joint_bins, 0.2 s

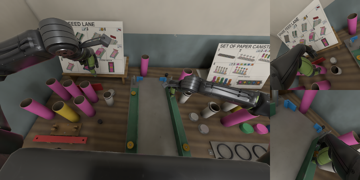R joints 66 55 -88 117 39 -68 71, 456 -203 71, -9 0 -100, 100 1 -9, 17, tips 15 24 125, 15 70 126, 7 43 75, -10 40 66, -22 39 59. L joints 88 54 -69 131 64 -104 84, 423 205 290, -1 -1 -100, -96 -26 1, 40, tips 15 -19 124, 24 -74 125, 6 -74 125, -10 -40 66, -21 -39 59. Torso joints 472. Base. Head 3 55. Camera 96 5 610, 57 3 -82, 5 -100 0

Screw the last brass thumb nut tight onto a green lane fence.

131 134 130 132 133 128 124 41 128 126 128 128 128 128 128 128 128 128 128 128 128 128 128 128 128 128 128 128 128 128 107 128 128 128 128 128 128 128 128 128 128 128 128 128 128 128 128 128 128 128 128 128
